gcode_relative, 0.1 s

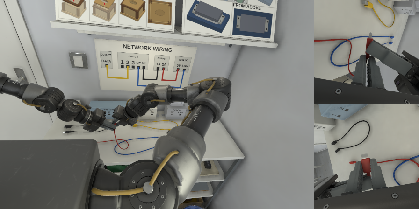R 528 -144 123, 30 55 -78, 3 -82 -57, 16. L 499 -133 120, 15 -78 -61, 0 -62 78, 5. Base. Camera -46 -238 654, 81 -15 -57, -11 -99 11

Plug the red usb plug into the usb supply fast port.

T1 G91 G1 X0.0 Y0.0 Z0.0 A0.0 B0.0 C0.0 S0.0
T2 G91 G1 X0.0 Y0.0 Z0.0 A0.0 B0.0 C0.0 S31.2
